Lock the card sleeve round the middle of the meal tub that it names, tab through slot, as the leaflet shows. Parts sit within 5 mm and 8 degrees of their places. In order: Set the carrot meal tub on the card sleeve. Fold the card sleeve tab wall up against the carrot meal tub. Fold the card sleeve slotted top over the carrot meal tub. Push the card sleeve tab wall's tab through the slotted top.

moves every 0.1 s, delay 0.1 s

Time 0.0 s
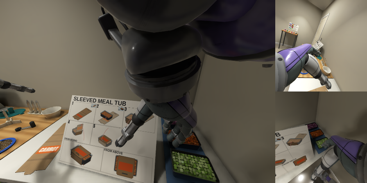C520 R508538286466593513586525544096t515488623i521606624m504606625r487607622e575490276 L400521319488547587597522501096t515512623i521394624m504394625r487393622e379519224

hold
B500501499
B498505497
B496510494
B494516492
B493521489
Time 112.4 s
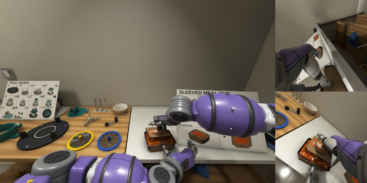C520 R533591338501599490491511599000t565596580i518604625m505585611r487578606e600533281 L547597327507534594400507505096t516507623i521394624m504394625r487393622e445575289

Ri506502500
Ri506504499
hold
Ri501505498
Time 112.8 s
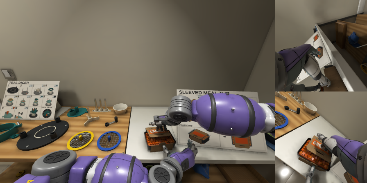C520 R533591338501599490491510599000t565596580i525606624m505585611r487578606e600533281 L547597327507534594400507505096t516507623i521394624m504394625r487393622e445575289

Ri497504498
Ri494502499
Ri494503498
Ri494503498
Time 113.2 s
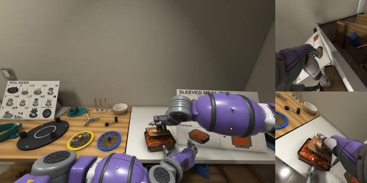C520 R533591338501599490491510599000t565596580i521608623m505585611r487578606e600533281 L547597327507534594400507505096t516507623i521394624m504394625r487393622e445575289

Ri496501499
Ri500502499
Ri504503499
Ri506504499
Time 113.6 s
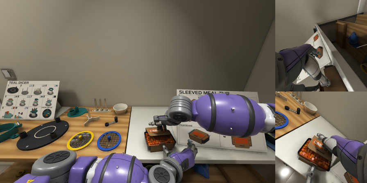C520 R533591338501599490491511599000t565596580i518607623m505584611r487578606e600533281 L547597327507534594400507505096t516507623i521394624m504394625r487393622e445575289

Ri506504499
Ri506502499
Ri504497501
Ri500494502
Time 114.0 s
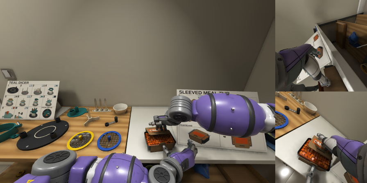C520 R533591338501599490491511599000t565596580i525607624m505584611r487578606e600533281 L547597327507534594400507505096t516507623i521394624m504394625r487393622e445575289

Ri496496501
Ri494501500
Ri494505498
Ri494505498
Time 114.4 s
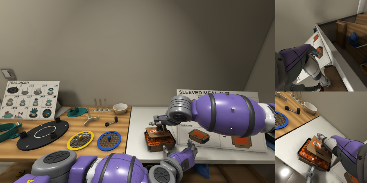C520 R532591338501599490491510599000t565596580i521604625m505584611r487578606e600533281 L547597327507534594400507505096t516507623i521394624m504394625r487393622e445575289

Ri496505498
Ri499503499
Ri504501500
Ri506496502
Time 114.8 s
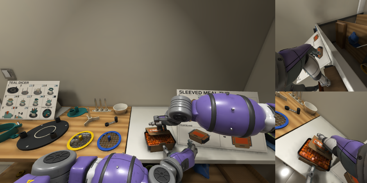C520 R533591338501599490491511599000t565596580i518610622m505585611r487578606e600533281 L547597327507534594400507505096t516507623i521394624m504394625r487393622e445575289

Ri506492503
Ri505491503
Ri503492503
Ri500495502
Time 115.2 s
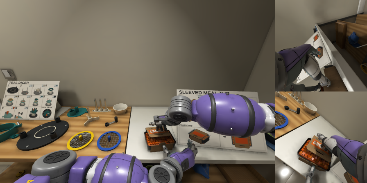C520 R533591338501599490491510599000t565596580i525603625m505585611r487578606e600533281 L547597327507534594400507505096t516507623i521394624m504394625r487393622e445575289

Ri496496501
Ri494500500
Ri494505498
Ri494507497
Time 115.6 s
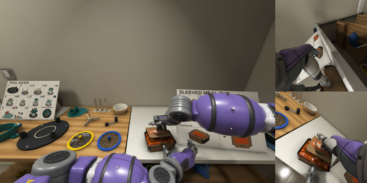C520 R532591338501599490491510599000t565596580i520601626m505585611r487578606e600533281 L547597327507534594400507505096t516507623i521394624m504394625r487393622e445575289

Ri496507497
R500498503498500500500i500506498
R499492512493500500500i505505499
R498487521488500499500i506505499
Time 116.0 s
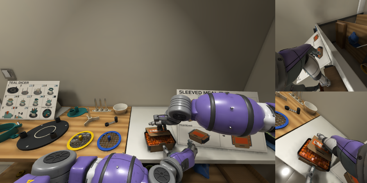C520 R532590340501599486491514599000t565596580i519608623m505585611r487578606e598532282 L547597327507534594400507505096t516507623i521394624m504394625r487393622e445575289

R497488527485500498500i506501500
R496492529484500498500i502498501
R496499529484500499500i499497501
R496508525487500499500
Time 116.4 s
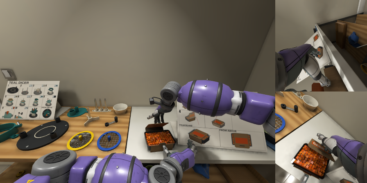C520 R531587350504593464491536593000t565596580i523607624m505585611r487578606e584531290 L547597327507534594400507505096t516507623i521394624m504394625r487393622e445575289

R498516520493501499500
R499521515i499499500
R500522509
R500519504501500500500i499498501
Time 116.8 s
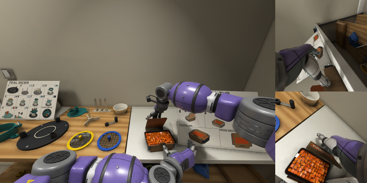C520 R530593356504590457492543590000t565596580i521605624m505585611r487578606e576534294 L547597327507534594400507505096t516507623i521394624m504394625r487393622e445575289

R500512501i500497501
Ri500498501
Ri500502500
Ri500502499
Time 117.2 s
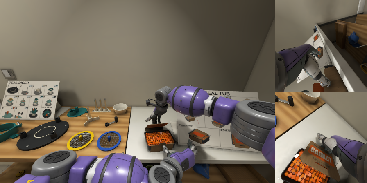C520 R530597356504591458492542590000t565596580i521604625m505585610r487578606e575537294 L547597327507534594400507505096t516507623i521394624m504394625r487393622e445575289

Ri500502499
hold
hold
Lt501500500
hold
hold
hold
Lt499500500
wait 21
Ri500503499
hold
hold
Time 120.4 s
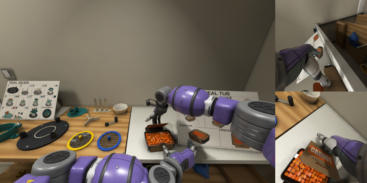C520 R530597356504591458492542590000t565596580i521603625m505585610r487578606e575537294 L547597327507534594400507505096t516507623i521394624m504394625r487393622e445575289

hold
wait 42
R501498496
R502495492502500500500
R502494490504501501500
